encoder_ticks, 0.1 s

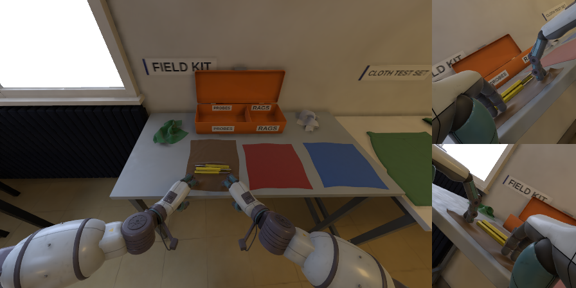R joints 25 48 -48 133 -20 -42 58, 517 -62 822, 48 23 -85, 76 37 53, 71, tips 21 13 153, 30 104 154, 5 104 155. L joints 46 62 -72 133 -31 -45 84, 517 110 825, 48 -22 -85, -77 36 -53, 70, tips 21 -13 153, 29 -104 155, 6 -104 155. Torso joints 482. Base. Head 0 45. Camera 196 0 1447, 71 0 -71, 0 -100 0
2336,2597,1502,3559,1816,1566,2709,71,21,13,153,30,104,154,5,104,155,2569,2755,1232,3566,1698,1532,2999,70,21,-13,153,29,-104,155,6,-104,155,482,0,0,2048,2049,2561

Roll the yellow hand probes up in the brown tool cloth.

2336,2596,1502,3558,1816,1566,2709,71,21,12,153,30,104,154,5,104,155,2569,2755,1232,3565,1699,1532,2999,71,21,-13,153,29,-104,155,6,-104,155,482,0,0,2048,2049,2560
